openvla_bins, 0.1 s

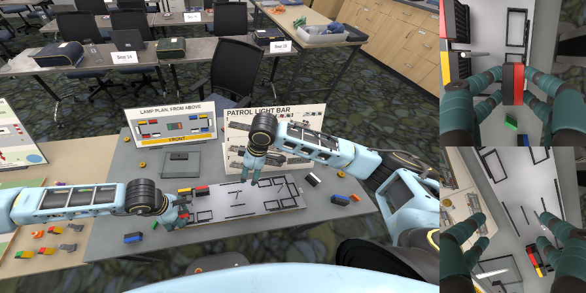R 109 90 591, -1 61 79, -25 77 -59, 67, tips 19 -41 131, 19 42 132, -19 41 131, -19 -42 131. L -140 242 574, 24 55 80, 20 78 -59, 21, tips 19 19 130, 19 -18 130, -19 -18 130, -19 18 130. Base. Camera 1535, 0 -61 -79

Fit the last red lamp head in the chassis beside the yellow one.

149 127 131 129 136 139 152 128 128 128 128 128 128 128 128 128 128 128 128 128 128 128 128 128 128 13 128 128 128 128 128 128 128 128 128 128 128 128 128 128 128
